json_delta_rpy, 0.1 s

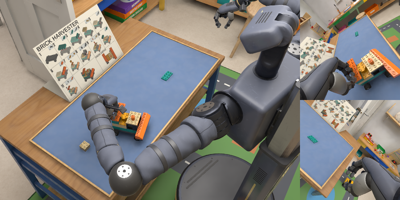R 480 -361 938, -1 0 -100, 92 40 -1, 19, tips 15 30 124, 24 64 125, 6 64 125, -10 40 66, -21 39 60. L 437 369 866, 0 -1 -100, -56 83 -1, 5, tips 14 -35 123, 24 -58 125, 6 -53 125, -11 -43 56, -22 -42 51. Base. Camera -243 756 1859, 49 -43 -76, -66 -75 0

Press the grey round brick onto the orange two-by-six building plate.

{"left": {"position": {"x": -0.7, "y": 0.5, "z": -0.2}, "grip": 0.00}}
